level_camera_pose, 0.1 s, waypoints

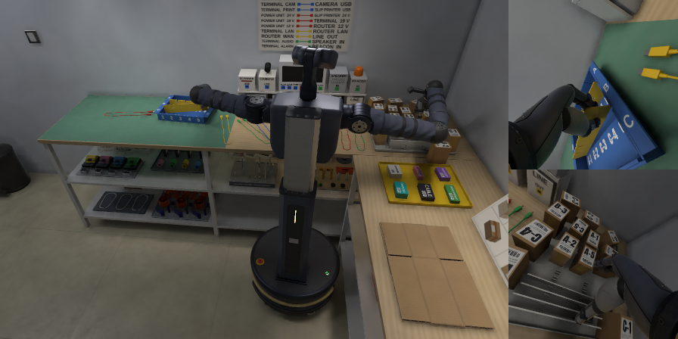R 857 919 1587, -1 100 -9, 27 9 96, 96, tips 15 -12 123, 21 106 124, 4 106 125, -13 107 122, -28 104 102. L -363 1012 1942, -49 86 17, -29 3 -96, 4, tips 14 -38 124, 24 -57 125, 6 -56 125, -10 -43 56, -22 -42 51. Base. Camera 1091, -2 62 78, 100 3 0
R714730647499600491527509596096t500500500i500500500m500500500r500500500l500500500 L409753735451586517471503404004t500500500i500500500m500500500r500500500l500500500 B500500500

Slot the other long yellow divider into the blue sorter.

R714730647498600492526508596096 L409753736450585517471502404012t500504500i500496500m500495500r500503503l500500503
